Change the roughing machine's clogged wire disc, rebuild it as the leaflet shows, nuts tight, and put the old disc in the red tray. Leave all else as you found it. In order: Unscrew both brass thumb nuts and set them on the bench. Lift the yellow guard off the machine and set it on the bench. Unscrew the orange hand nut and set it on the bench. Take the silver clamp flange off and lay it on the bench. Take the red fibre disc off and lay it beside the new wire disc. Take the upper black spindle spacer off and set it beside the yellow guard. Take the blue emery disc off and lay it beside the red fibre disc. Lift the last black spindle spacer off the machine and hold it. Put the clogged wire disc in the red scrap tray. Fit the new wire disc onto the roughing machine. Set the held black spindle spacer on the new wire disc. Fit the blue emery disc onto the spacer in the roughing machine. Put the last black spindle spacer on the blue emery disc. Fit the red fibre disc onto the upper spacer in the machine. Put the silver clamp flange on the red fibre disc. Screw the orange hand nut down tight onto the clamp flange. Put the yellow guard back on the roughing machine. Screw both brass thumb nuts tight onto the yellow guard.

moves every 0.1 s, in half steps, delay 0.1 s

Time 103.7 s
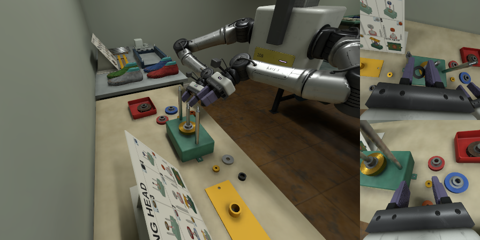C537 R500621449431554452443500582052e503575545 L513583389421554471466500594027e601551339

R428528592500510500500e528474592 L443504540
R437524572500508500500 L452504532
R452516548 L464502525
R474508524500502500500 L481500512
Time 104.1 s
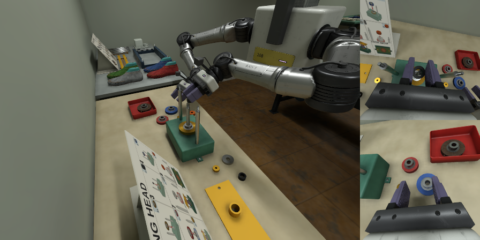C537 R487625465429554456447500585052e508570561 L503584396421554471466500594027e591552347

hold
hold
hold
L499500502
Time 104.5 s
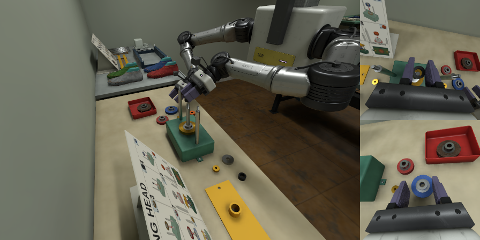C537 R486626466428554456448500585052e509570562 L502584397421554471466500594027e590552347

hold
L500506500
L500520500
R497506498 L500534500
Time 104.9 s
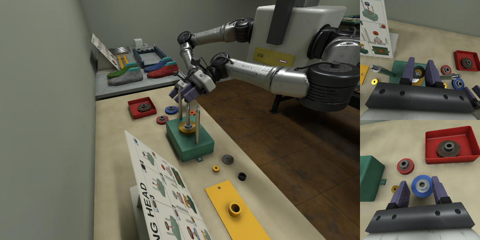C537 R486626466428554456448500585052e509570562 L502585397421554471466500594027e590552347

R490516494 L499542502
R485524491 L500556500
R485528491 L500572500
R485528491 L502584501
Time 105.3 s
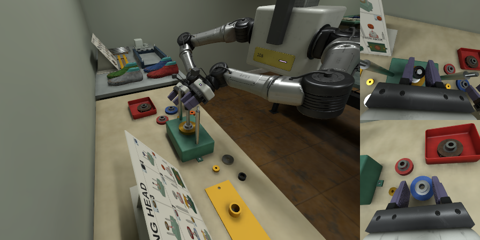C537 R483631465428554456448500585052e508572559 L502598397421554471466500594027e590561348

R485526493 L499582502
R486524492 L500566500
R486524492 L500550500
R490518494500500500460 L500530500500500500521
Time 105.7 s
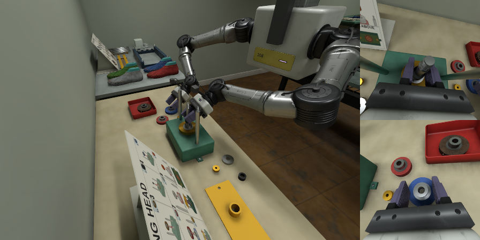C537 R480635463428554456448500585052e508574557 L502612397421554471466500594027e590568350

R495508497500500500460 L500512500
R498502499500500500460
R500500500
R502500501500500500460
